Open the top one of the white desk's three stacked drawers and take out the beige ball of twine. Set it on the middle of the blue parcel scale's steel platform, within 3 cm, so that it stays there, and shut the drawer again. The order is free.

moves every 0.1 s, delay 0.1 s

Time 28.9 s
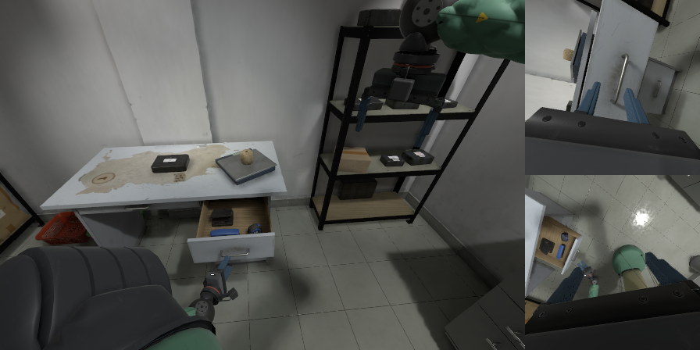C536 R569553352500600500576499435110e653517261 L467701368529519594503598479042e351645258

L510508530
L508504526
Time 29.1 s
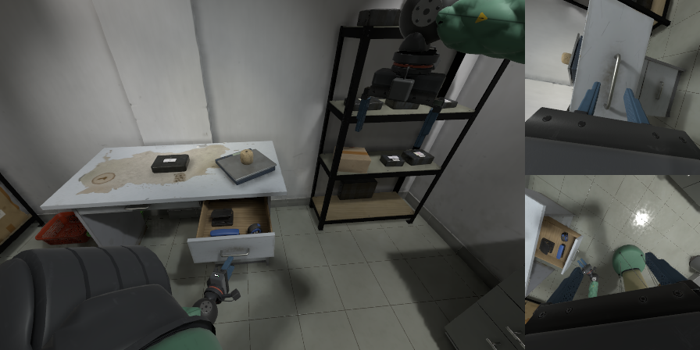C536 R569553353500600500576499435110e653517261 L469704375529518594501598481042e354649263

L506501520
L505501515500500500460
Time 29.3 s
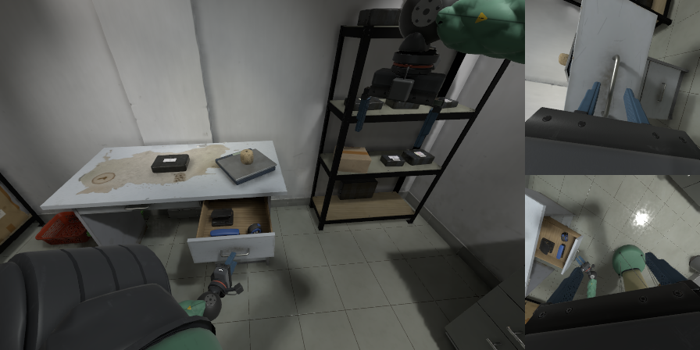C536 R568553352500600499576499435110e653517261 L471705380529518594501598481042e356651265

L503500508500500500460
L501499502500500500460
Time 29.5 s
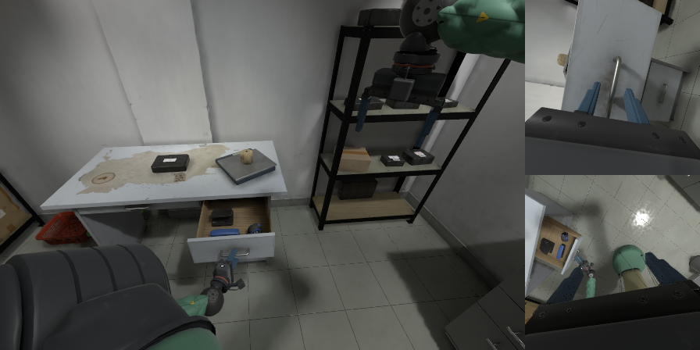C536 R569553352500600500576499435110e653517261 L472706383529518594501598481032e357652267

L500498499500500500478
hold
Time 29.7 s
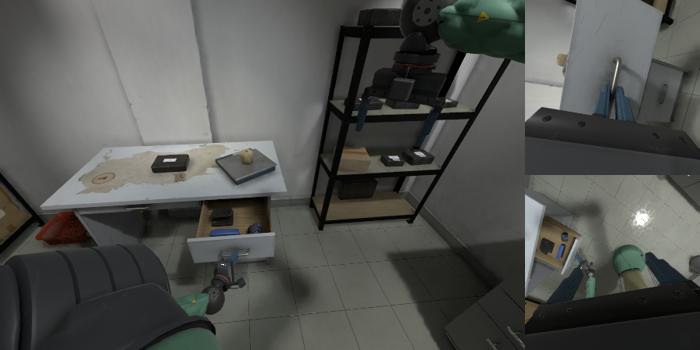C536 R569553352500600500576499435110e653517261 L472706383529518594501598481009e357652267

hold
L500498499
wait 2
L499498504
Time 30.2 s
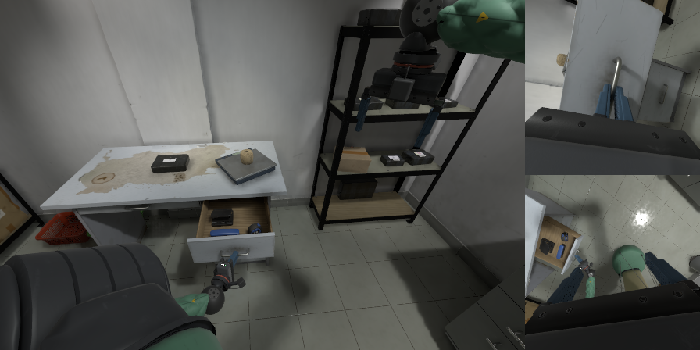C536 R568553352500600500576499435110e653517261 L472706383529518594502598481009e357652267

L499498514
L497498529
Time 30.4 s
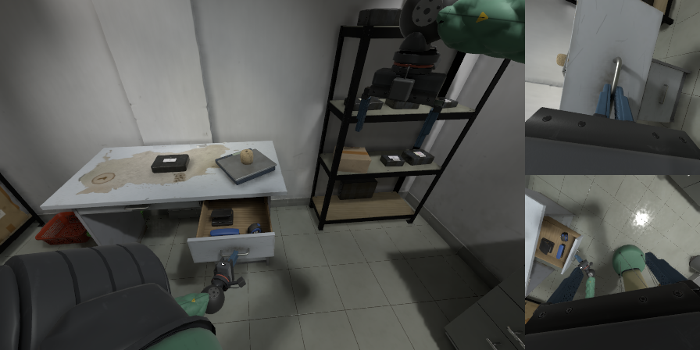C536 R568553352500600500576500435110e653517261 L472706386529518594502598481009e357652269

L496498545
L495498554
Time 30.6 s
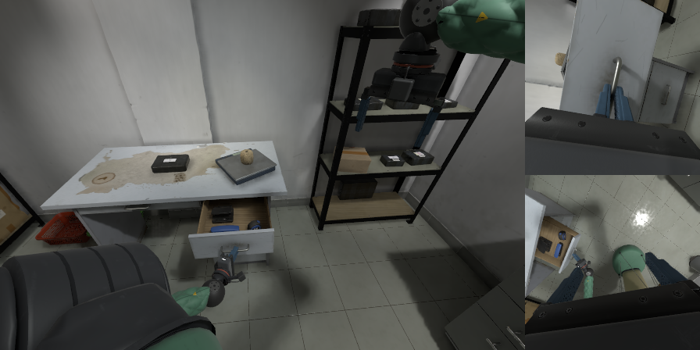C536 R568553352500600500576499435110e653517261 L471706395529518594502598481009e358653275

L495498555
L495498553
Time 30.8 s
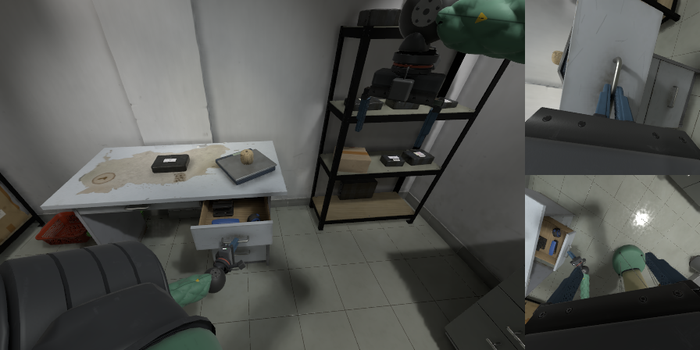C536 R569553352500600499576499435110e653517261 L470706406529518594502598481009e360653282

L495498553
L495498555
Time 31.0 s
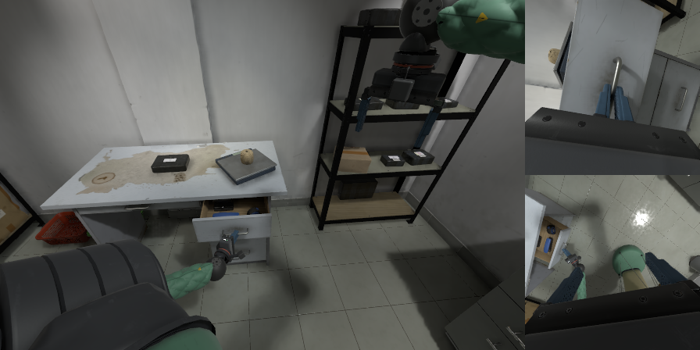C536 R569553352500600500576499435110e653517261 L469706418529518594502598481009e362654289

L495498554
L495498553
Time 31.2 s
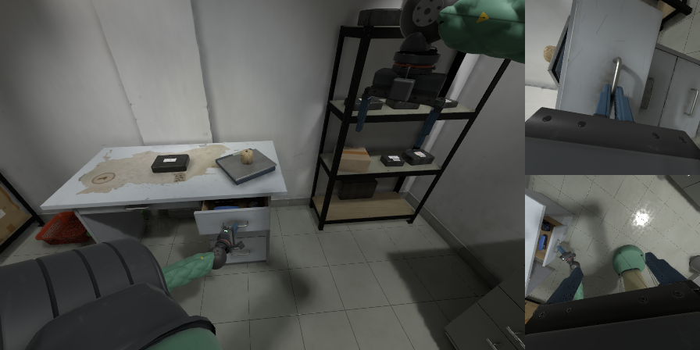C536 R569553352500600500576499435110e653517261 L468706429529518594502598481009e365655296

L495498551
L496498544
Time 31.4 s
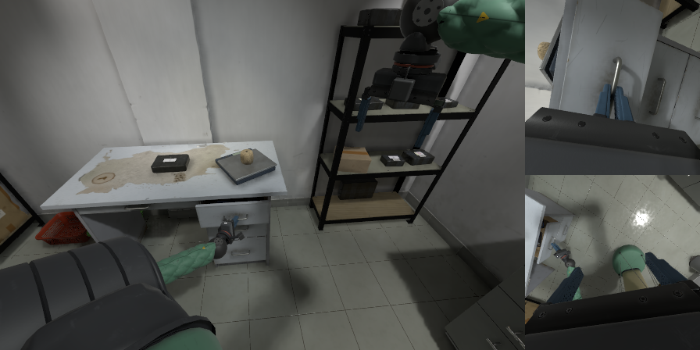C536 R569553352500600500576499435110e653517260 L467706440529518594502598481009e368655302

L497498536
L498498527
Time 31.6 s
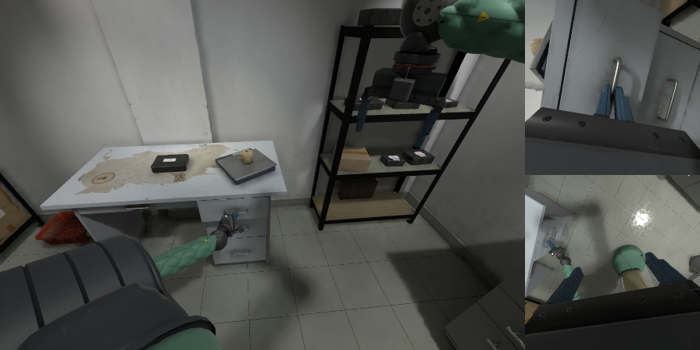C536 R569553352500600500576499435110e653517260 L466706448529518594502598481009e370655307

L498498520
L499498513
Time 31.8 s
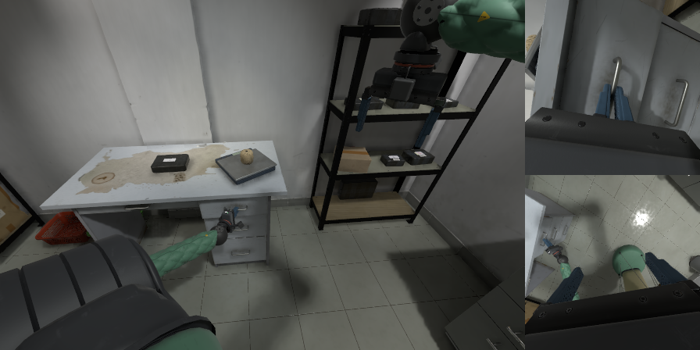C536 R568553352500600500576499435110e653517260 L466706453529518594502598481009e372656309

L499498509
L500498506
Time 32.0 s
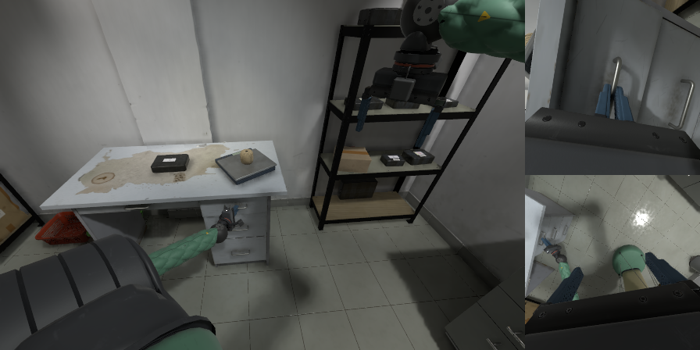C536 R568553352500600500576499435110e653517260 L466706455529518594502598481009e373656310

L500498504
L500498502
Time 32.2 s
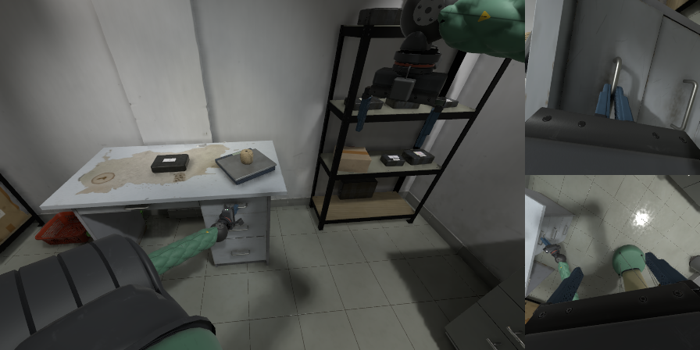C536 R568553352500600500576499435110e653517260 L466706456529518594502598481009e373656311

L500498502
hold
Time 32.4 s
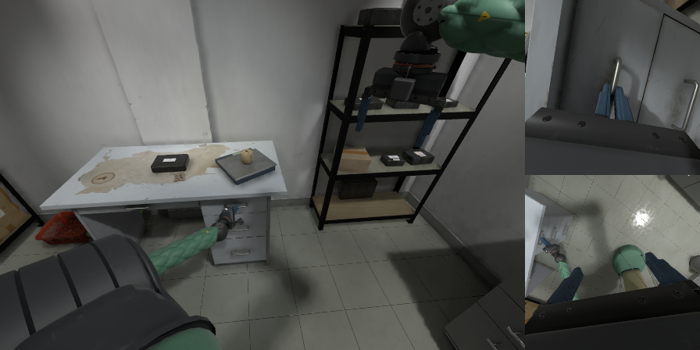C536 R568553352500600500576499435110e653517260 L466706456529518594502598481009e374656311

L500498501
L500498501
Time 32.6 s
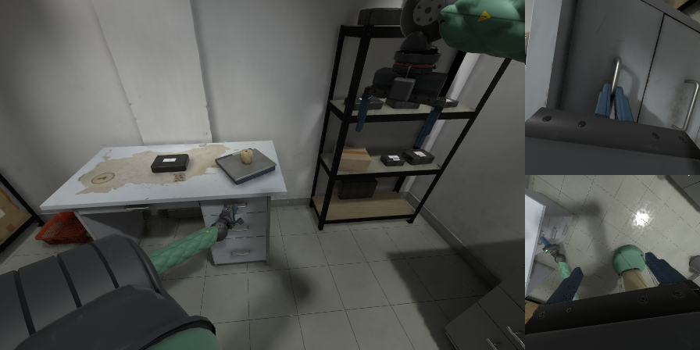C536 R568553352500600500576499435110e653517260 L465706456529518594502598481009e374656311

hold
L500498501
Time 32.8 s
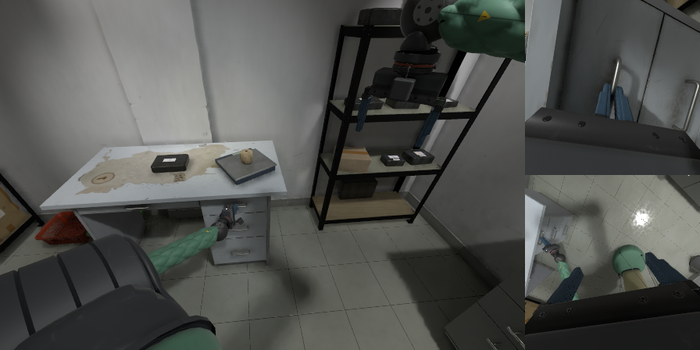C536 R568553352500600500576499435110e653517260 L465706457529518594502598481009e374656311

L500498501
L500498501
hold
hold
L500498499
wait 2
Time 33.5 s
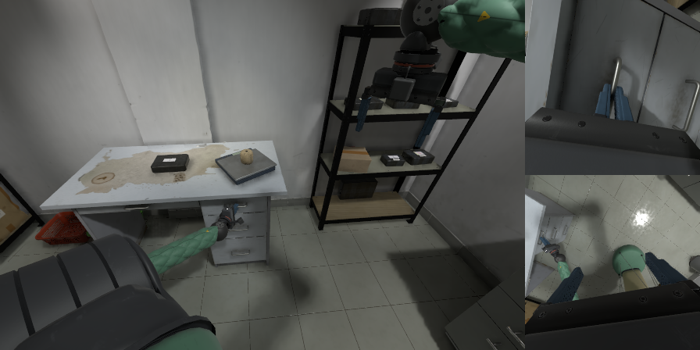C536 R568553352500600500576499435110e653517260 L465706457529518594502598481009e374656311

hold
L500498499500500500536
hold
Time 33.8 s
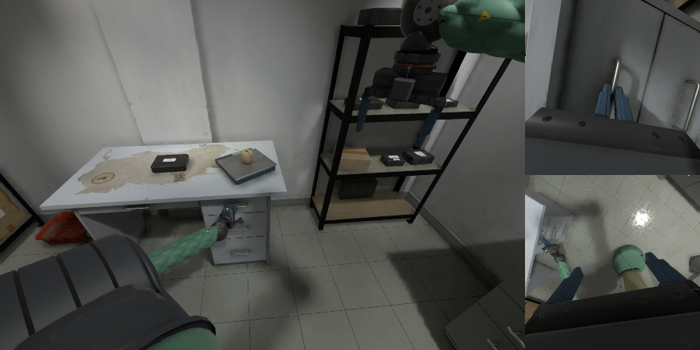C536 R568553352500600500576499435110e653517260 L465706457529518594502598481009e374656311

hold
hold
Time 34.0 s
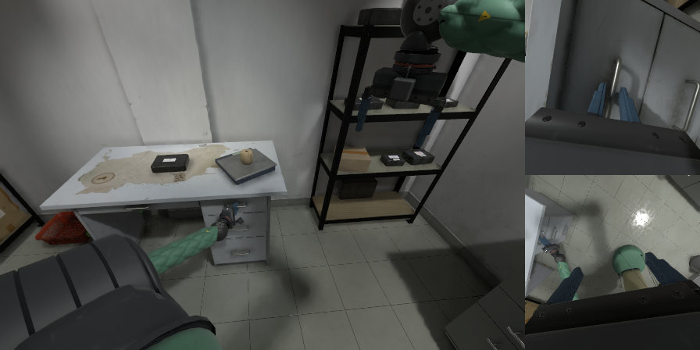C536 R568553352500600500576499435110e653517260 L465706457529518594502598481044e374656311

hold
hold
L499497496
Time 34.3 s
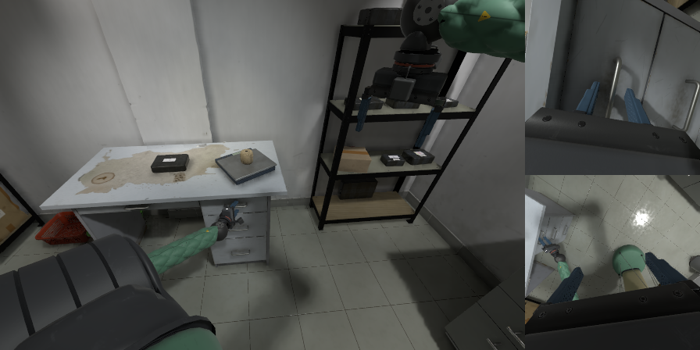C536 R568553352500600500576499435110e653517260 L465706457529518594502598481045e374656311

L497496491
L495494483
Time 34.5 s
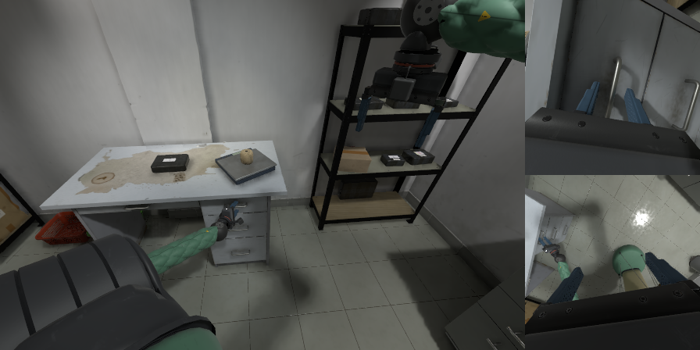C536 R568553351500600500576499435110e653517260 L465705455529518594502598481045e373655310

L492493473
L490492465
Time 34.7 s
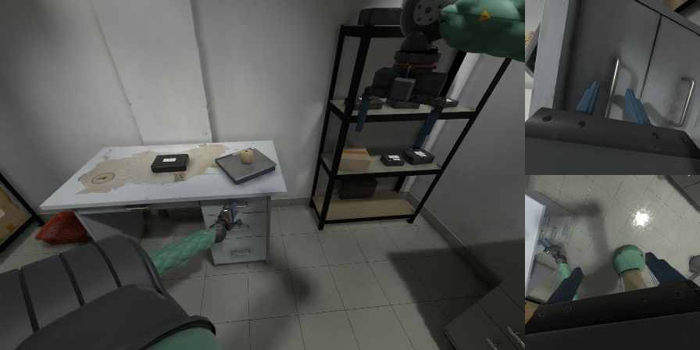C536 R568553351500600500576499435110e653517259 L463704450529518594502598481045e369654307

L488491461e481492476
L488490461e482491477
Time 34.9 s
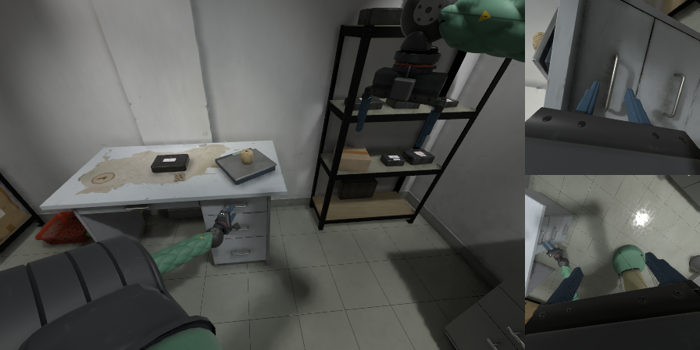C536 R568553351500600500576500435110e653517260 L461703442529518594502598480045e364652302

L490492465e485493479
L492494473
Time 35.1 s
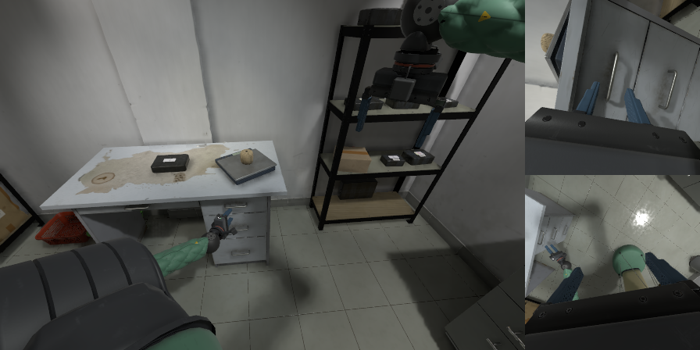C536 R568553352500600500576500435110e653517260 L459701435529518594502598481045e360650297

L495495481
L496496487
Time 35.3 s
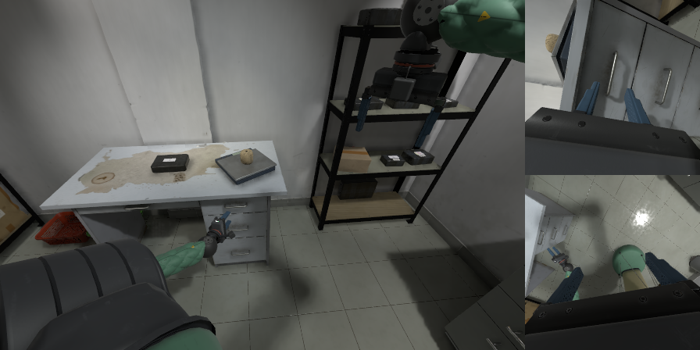C536 R569553352500600500576500435110e653517260 L457701431529518594502598480045e358649293

hold
hold
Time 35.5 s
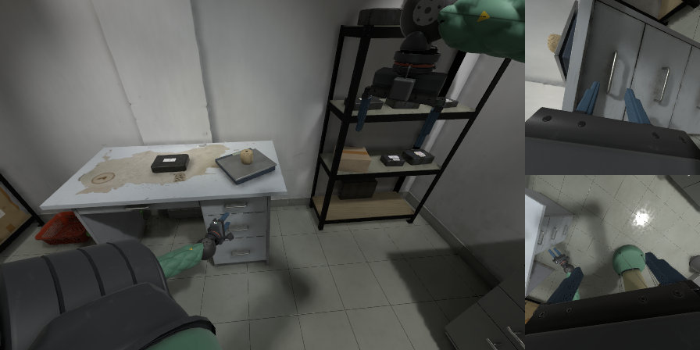C536 R568553352500600500576499435110e653517260 L457700429529518594502598481045e358648292

L500498499
hold
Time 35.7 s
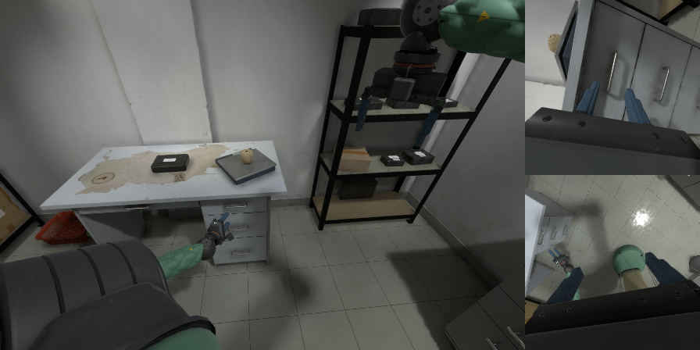C536 R568553352500600500576499435110e653517260 L457700429529518594502598481045e358649292

hold
hold
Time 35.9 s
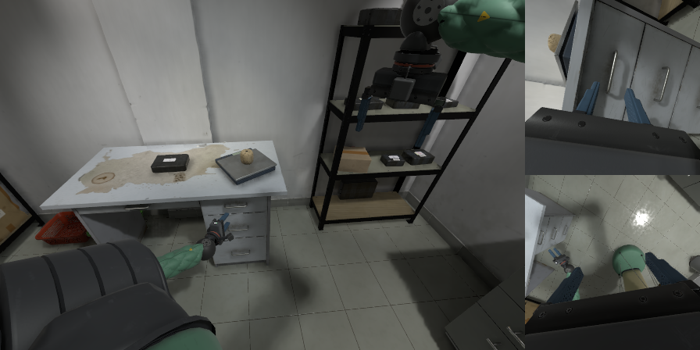C536 R568553352500600500576499435110e653517260 L457700429529518594502598481045e358649292

hold
hold
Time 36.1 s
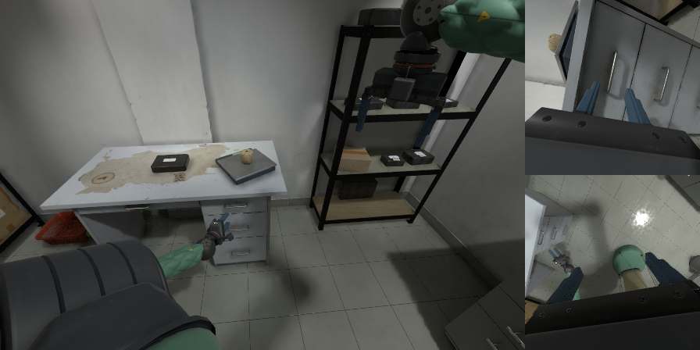C536 R568553352500600500576499435110e653517260 L457700429529518594502598481045e358649292

hold
hold
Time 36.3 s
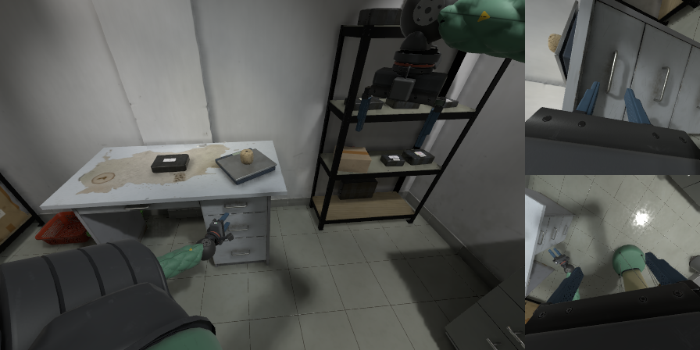C536 R568553352500600500576499435110e653517260 L457700429529518594502598481045e358649292

done
